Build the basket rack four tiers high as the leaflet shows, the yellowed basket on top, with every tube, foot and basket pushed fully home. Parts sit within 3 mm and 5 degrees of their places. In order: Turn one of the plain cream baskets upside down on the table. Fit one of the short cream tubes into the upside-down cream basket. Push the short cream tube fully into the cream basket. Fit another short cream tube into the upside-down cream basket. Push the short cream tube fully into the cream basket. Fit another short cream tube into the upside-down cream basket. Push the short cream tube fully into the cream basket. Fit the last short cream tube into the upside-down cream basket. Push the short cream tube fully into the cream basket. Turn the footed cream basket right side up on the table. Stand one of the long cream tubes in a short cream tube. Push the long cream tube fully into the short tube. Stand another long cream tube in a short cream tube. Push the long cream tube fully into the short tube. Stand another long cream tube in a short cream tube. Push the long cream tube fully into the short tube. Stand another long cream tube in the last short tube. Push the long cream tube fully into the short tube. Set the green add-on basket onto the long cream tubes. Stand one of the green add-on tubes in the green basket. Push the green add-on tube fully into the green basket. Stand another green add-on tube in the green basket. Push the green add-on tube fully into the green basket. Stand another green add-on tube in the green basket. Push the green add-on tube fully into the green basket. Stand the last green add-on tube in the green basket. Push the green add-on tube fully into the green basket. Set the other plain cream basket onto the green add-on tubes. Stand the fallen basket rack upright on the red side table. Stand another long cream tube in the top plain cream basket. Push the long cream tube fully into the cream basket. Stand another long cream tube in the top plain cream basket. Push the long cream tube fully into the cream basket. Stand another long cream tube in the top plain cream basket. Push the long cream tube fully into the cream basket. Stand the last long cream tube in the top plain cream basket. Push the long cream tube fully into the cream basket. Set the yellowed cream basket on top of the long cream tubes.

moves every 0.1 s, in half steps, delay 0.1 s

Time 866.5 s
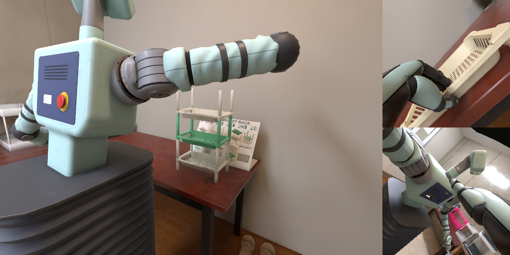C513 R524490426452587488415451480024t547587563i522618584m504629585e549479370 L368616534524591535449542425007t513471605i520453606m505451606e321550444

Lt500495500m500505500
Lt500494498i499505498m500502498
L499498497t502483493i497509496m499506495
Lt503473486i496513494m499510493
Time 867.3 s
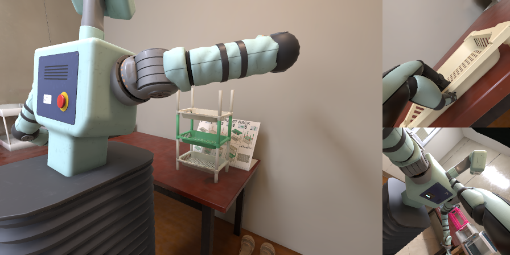C513 R524490426452587488415451480024t547587563i522618584m504629585e549479370 L368616534524591535449543425000t513466603i520457606m507457604e322550444

hold
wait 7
L498496499500500500500
L498490499503500499500
L498482499506500496500
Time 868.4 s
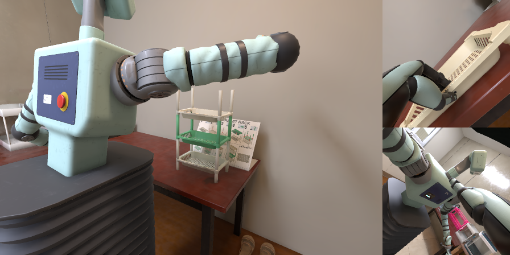C513 R524490426452587488415451480024t547587563i522618584m504629585e549479370 L368616534525590536449543426000t514466603i521457606m507457604e322551443

L499474497509500493500
L500466496510500491500
L499462497512500492500t503476488m497512493e515518469
L498466499512500492500e519518471
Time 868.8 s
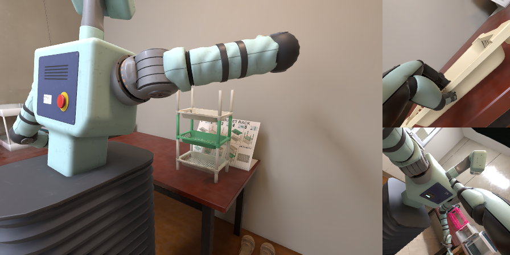C513 R524490426452587488415451480024t547587563i522618584m504629585e549479370 L368611534529587541451550428000t513466603i521458605m507456605e323553438

L497472497509500493500
L499482497506500496500
L501492498
L500496500503500499500
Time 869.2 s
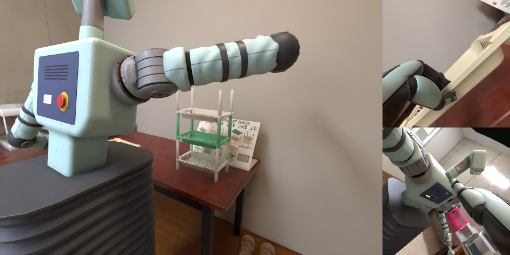C513 R524490426452587488415451480024t547587563i522618584m504629585e549479370 L368605534532583546453556432000t513466603i520458605m504457605e325555434

L498496499
hold
L506488502501498498500
L518472509500498494500
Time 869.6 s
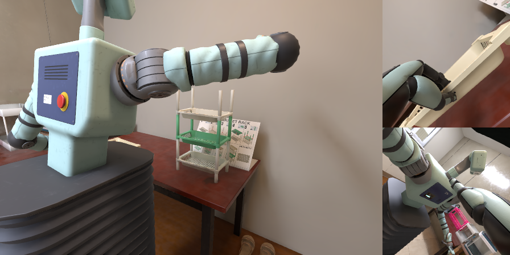C513 R524490426452587488415451480024t547587563i522618584m504629585e549479370 L368605534533582547454557432000t513466603i520458605m504457605e326556433

L532452517502496490500
L546432525503494486500
L552422530502494484500
L554420531501494481500
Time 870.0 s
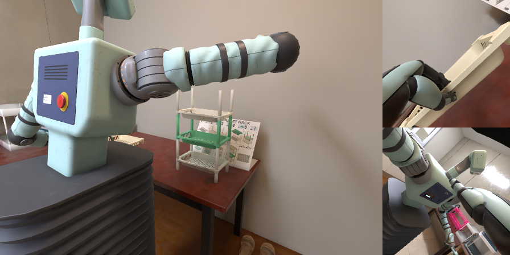C513 R524490426452587488415451480024t547587563i522618584m504629585e549479370 L376593540537578549461562431000t513466603i520458605m504457605e321550441

L555418529501494481500
L558418528501496481500
L558420528501496483500
L560420527501494483500
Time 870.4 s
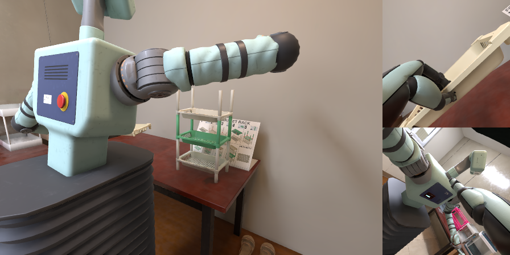C513 R524490426452587488415451480024t547587563i522618584m504629585e549479370 L387578546545573551472566430000t513466603i520458605m504457605e317543452

L561422525499496480500e510468565
L561420525499496480500i495515492m500511493e516472565
L562420523497496481500e522478561
L563422522496496483500e528480557
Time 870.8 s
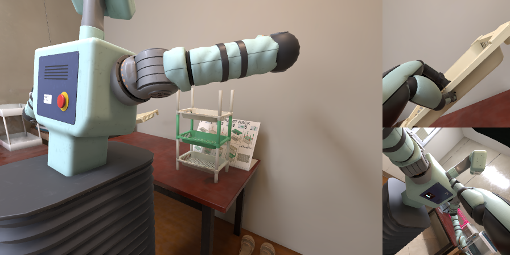C513 R524490426452587488415451480024t547587563i522618584m504629585e549479370 L401561552553567553484569429000t513466603i520458605m504457605e318535466

L561420519496496483500e534482555
L562420517496498483500e536486554
L563422515494498482500e541488554
L564422513494498482500e546486551
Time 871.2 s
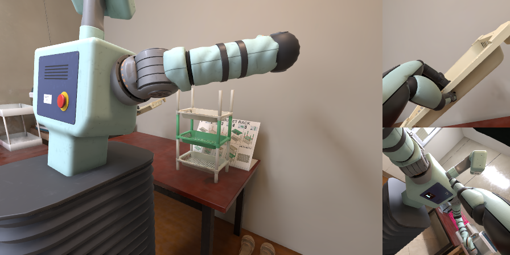C513 R524490426452587488415451480024t547587563i522618584m504629585e549479370 L417542558560561551496567426000t513466603i520458605m506457604e327530482

L565422510494500482500
L566422508492500484500
L567422506491500485500
L568422504491502485500
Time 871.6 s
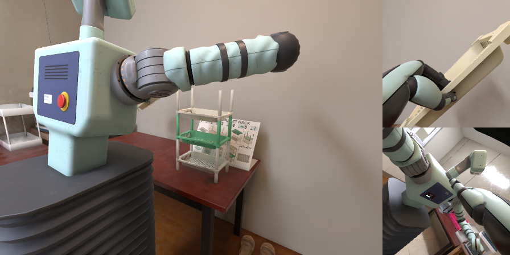C513 R524490426452587488415451480024t547587563i522618584m504629585e549479370 L431528560567556549504562422000t513466603i520458605m506457604e335528490

L569424500491502485500e564482544
L568422498490502487500
L568424493489504489500
L569426490489504489500
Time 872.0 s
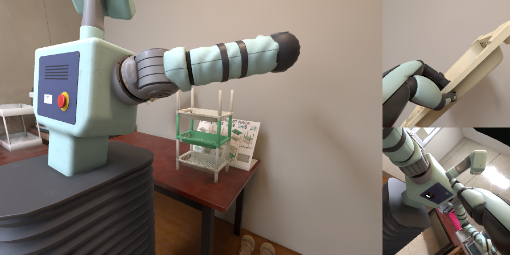C513 R524490426452587488415451480024t547587563i522618584m504629585e549479370 L447511561573553544510555417000t513466603i520458605m506457604e350524499

L569426485489504489500
L570426483489506491500
L554444485492506494500
L524472490
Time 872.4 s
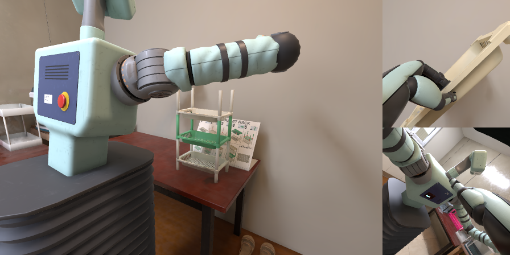C513 R524490426452587488415451480024t547587563i522618584m504629585e549479369 L463496559578551536510547412000t513466603i520458605m506457604e367519506

Le505492504
hold
hold
hold
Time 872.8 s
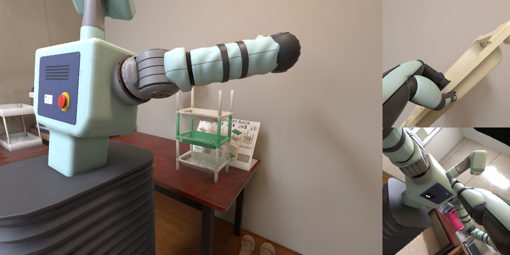C513 R525490426452587488415451480024t547587563i522618584m504629585e549479369 L466493558579551534510545411000t513466603i520458605m506457604e369517507

hold
hold
L496498498
hold
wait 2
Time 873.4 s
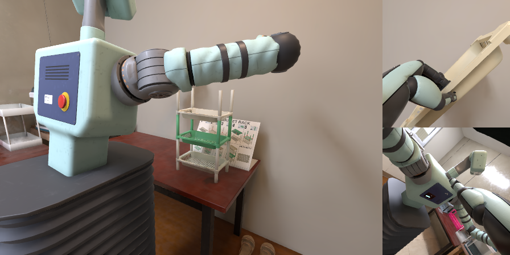C513 R525490426452587488415451480024t547587563i522618584m504629585e549479369 L466493558579551534510545411000t513466603i520458605m506457604e369517507

L529468486494502498500t505476488
L560440475489506495500
L572434467488508497500
L572434463489510500500
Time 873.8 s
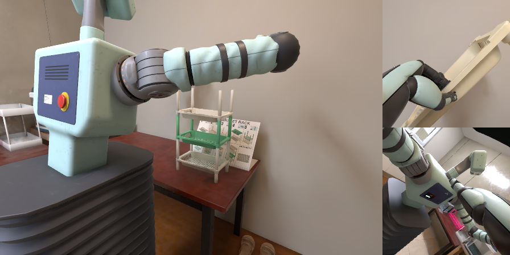C513 R524490426452587488415451480024t547587563i522618584m504629585e549479369 L475485555581551529508540409000t514466603i520458605m506457604e377514508

L568436457489510500500e573448502
L566438451488510502500
L563442446490512504500
L561446441491514507500
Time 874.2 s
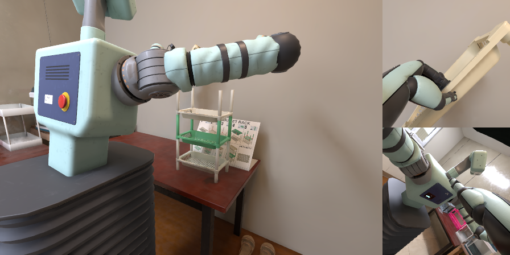C513 R525490426452587488415451480024t547587563i522618584m504629585e549479369 L491472545582554518500532405000t514466603i520457605m506457604e394503509

L559450436494514510500
L555456430495512511500
L550462421497512514500
L546470415499514519500
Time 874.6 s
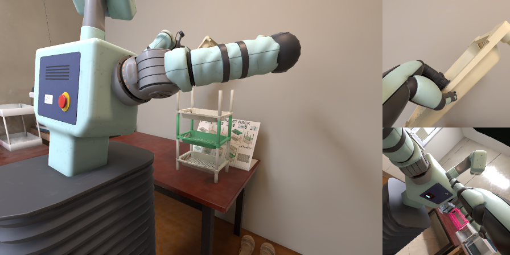C513 R525490426452587488415451480024t547587563i522618584m504629585e549479369 L505463530578562507488526404000t514466603i520457605m506457604e408492505

L539480412503514525500
L530488411506514526500e543456468
L519500413510512528500
L508510417514510529500
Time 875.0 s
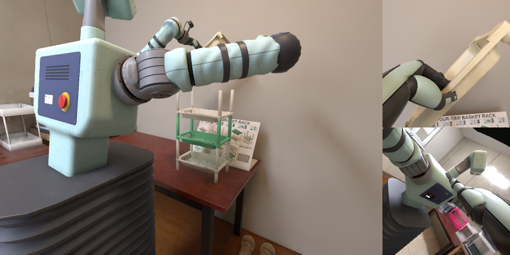C513 R525490425452587488415451480024t547587563i522618584m504629585e549479369 L513460510565576501473525407000t514466603i520457605m506457604e420482498

L502518423516508528500
L494524430518506529500
L487530438521504528500
L482538445523502527500
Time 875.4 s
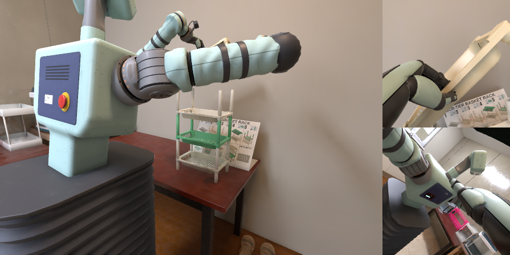C513 R525490425452587488415451480024t547587563i522618584m504629585e549479370 L513466494547588510462530412000t514466603i520457605m506457604e426478493

L479544450524500525500
L479550457524500525500t503477489
L480554466521500522500
L482556475519500517500
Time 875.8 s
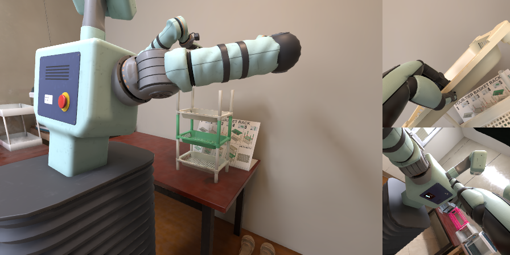C513 R525490425452587488415451480024t547587563i522618584m504629585e549479370 L509477484530592526455538419000t514466603i520458605m506457604e429479491

L485556483512498512500
L489550489506498507500
L493534495503500503500
L494520498
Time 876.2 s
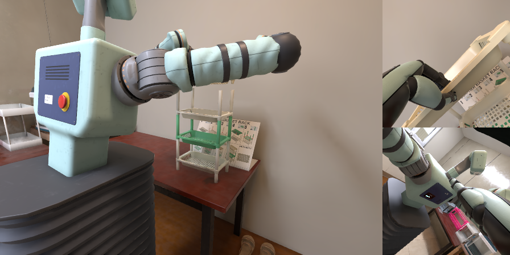C513 R525490426452587488415451480024t547587563i522618584m504629585e549479370 L507489482523591535453542422000t513466603i520458605m506457604e429483491

hold
L496498498
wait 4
L494496500
hold
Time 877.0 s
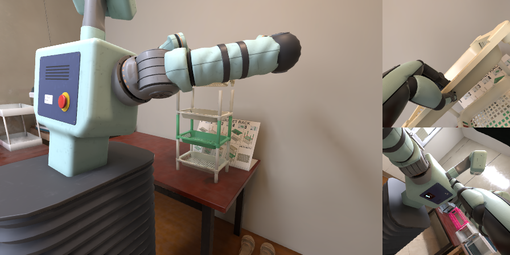C513 R525490426452587488415451480024t547587563i522618584m504629585e549479370 L507492481523591534452541422000t513466603i520458605m506457604e429485491

hold
hold
L494504498502504501500
L494512498506508502500
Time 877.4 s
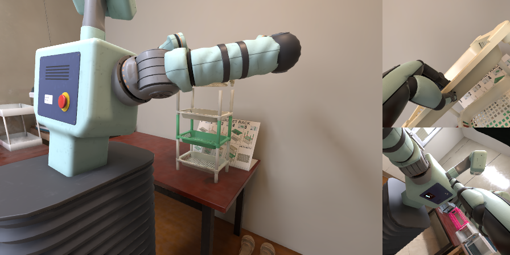C513 R525490426452587488415451480024t547587563i522618584m504629585e549479370 L506492482523591535452541423000t513466603i520458605m506457604e429485491

L496514500
L496512500
L497508501
L497504501
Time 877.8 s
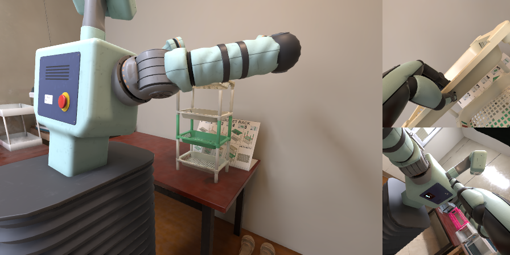C513 R525490426452587488415451480024t547587563i522618584m504629585e549479370 L506495482523590536449543425000t513466603i520458605m506457604e428488492

L499502502
L500500504
L497506501503500497500
L494512498509500493500
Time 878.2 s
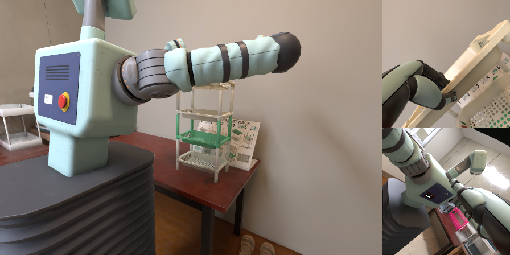C513 R525490425452587488415451480024t547587563i522618584m504629585e549479370 L507496483523590536449543425000t513466603i520458605m506457604e428489493

L493514495512500492500
L492516492512500492500
L492514492512500492500
L493512495509500493500
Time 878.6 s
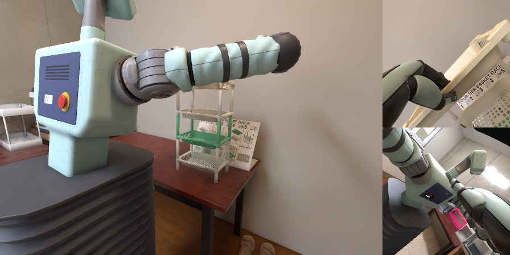C513 R525490426452587488415451480024t547587563i522618584m504629585e549479370 L507500482528585544452552429000t513466603i520458605m506457604e427492493

L493510495506500496500
L493508495506500496500
L494508498
L496510498503500499500
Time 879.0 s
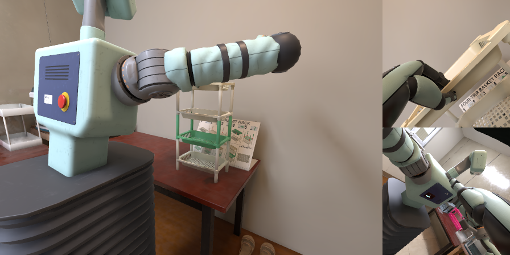C513 R525490425452587488415451480024t547587563i522618584m504629585e549479370 L506502481532581549454558433000t514465603i520457605m506456604e427494493

L498510499
L499510502
hold
hold
Lt503480490m498513493
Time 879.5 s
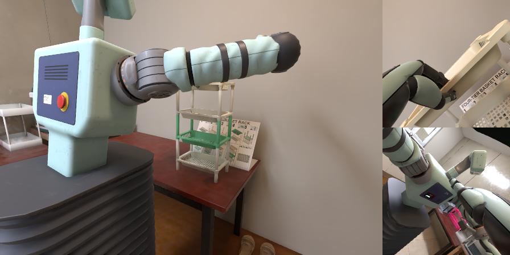C513 R525490425452587488415451480024t547587563i522618584m504629585e549479370 L506502481532581549455559433000t514464603i520456606m506455605e427495493

hold
L499504502497500501500
L501478507488500508500
L502452510481500516500m500512493
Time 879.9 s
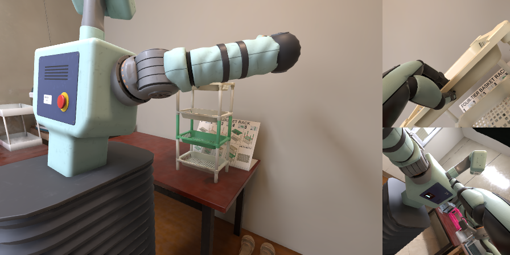C513 R525490425452587488415451480024t547587563i522618584m504629585e549479370 L506502481531582548454557432000t513465603i520456606m504456605e427495493

L498440504481500514500
L493446495483500510500m501510495
L492466492
hold
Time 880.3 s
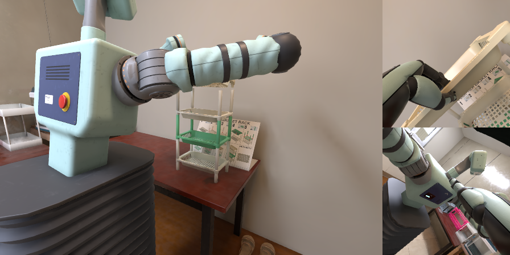C513 R525490425452587488415451480024t547587563i522618584m504629585e549479370 L506492482523591536449542425000t513465603i520457605m506456605e428488492

Lt503478489m496513492
hold
hold
L496496498
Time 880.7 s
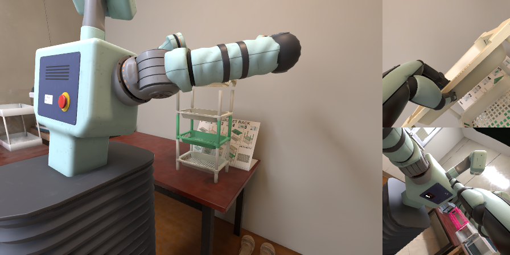C513 R525490426452587488415451480024t547587563i522618584m504629585e549479370 L506491482523591536449542425000t513466603i520458605m507456605e429487492

L494500498503496499500
L494510498504486500500e505484493
L494514498504484500500e506474492
L496512500502490501500e502482496
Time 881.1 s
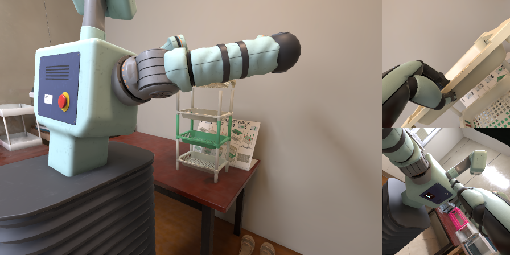C513 R525490426452587488415451480024t547587563i522618584m504629585e549479370 L506493482520590539454544423000t513466603i520458605m507456605e429485491

L496510500e497494501
L497508501t504478489m497514491
L498504504
L498500504
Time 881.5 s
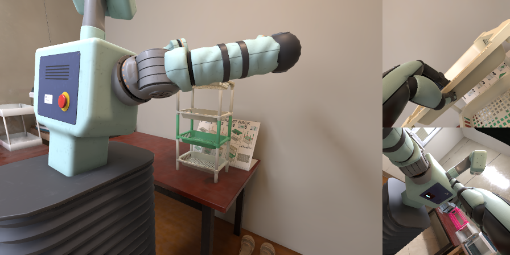C513 R525490426452587488415451480024t547587563i522618584m504629585e549479370 L506496482519590540456544422000t513466603i520458605m505456605e429482491

L499502502503500497500m499512493
L496510498509500495500
L493516495512500492500
L492516494512500492500m497514491
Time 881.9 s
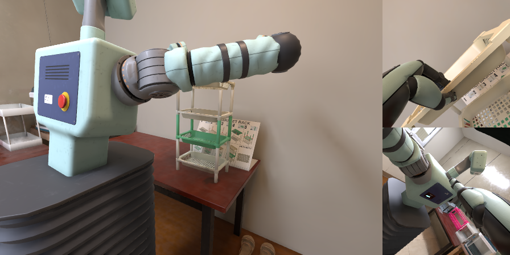C513 R525490425452587488415451480024t547587563i522618584m504629585e549479370 L506499482522587545458550424000t513466603i520458605m507456605e429485491

L492514494510500491500
L494514493509500493500
L493512495507500494500i496514493m499512493
L493508495506500496500
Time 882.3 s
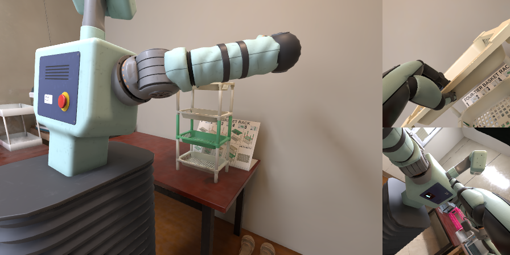C513 R525490425452587488415451480024t547587563i522618584m504629585e549479370 L506502482526582550460557428000t513466603i520458605m505456605e429487492

L494508498505500498500
L496510498503500497500i496515492m500512493
L496510498
L497510501t505480490
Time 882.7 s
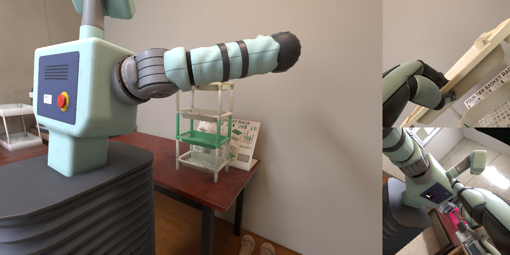C513 R524490425452587488415451480024t547587563i522618584m504629585e549479370 L505502481529580553462561430000t513465603i520457605m504455605e429489492

hold
hold
L497510501
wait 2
L502480505490500509500
L504450510479500515500
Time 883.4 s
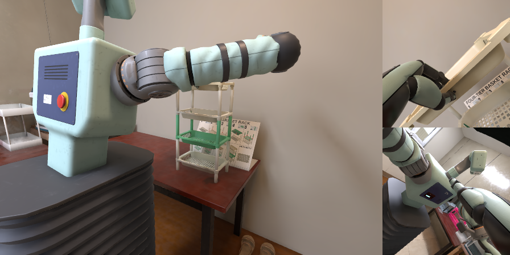C513 R525490425452587488415451480024t547587563i522618584m504629585e549479370 L505502481528581552461559429000t513465603i521457605m503455605e429489492

L500438504479500515500
L493446495485500511500e499452493
L492466492491500505500e498466495
L493486495e498490499
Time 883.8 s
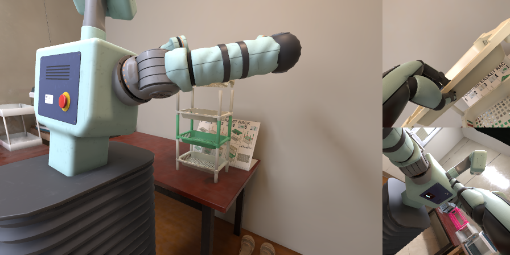C513 R525490426452587488415451480024t547587563i522618584m504629585e549479370 L506492482519589540456545422000t513465603i521458605m503456605e429480490

hold
hold
hold
hold
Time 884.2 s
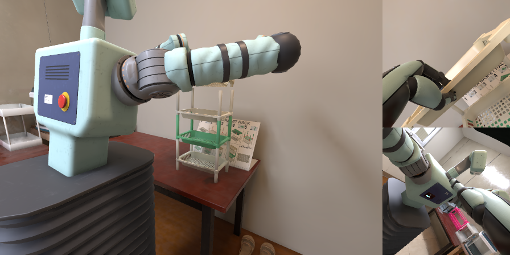C513 R525490426452587488415451480024t547587563i522618584m504629585e549479370 L506491482519590540456544422000t513465603i521458605m503456605e429478490

L496504498501502498500
L498514499501504498500
L498516499
L497514501
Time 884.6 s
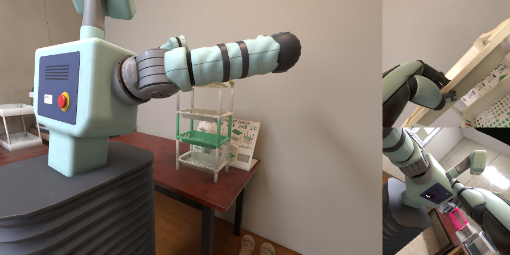C513 R525490425452587488415451480024t547587563i522618584m504629585e549479369 L506494482520590540455544423000t513465603i521458605m503456605e428480491

L497510501501500498500
L497506501
L499502502
L500500504
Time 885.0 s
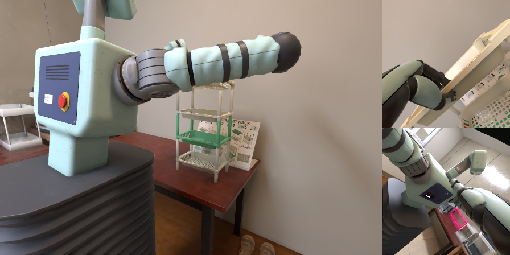C513 R525490426452587488415451480024t547587563i522618584m504629585e549479370 L507496482521589540455545423000t513465603i521458605m503456605e428482491

L497506501506500496500t503480491i494516492
L494512498511500494500
L493514495512500492500
L492516494510500491500t504478490
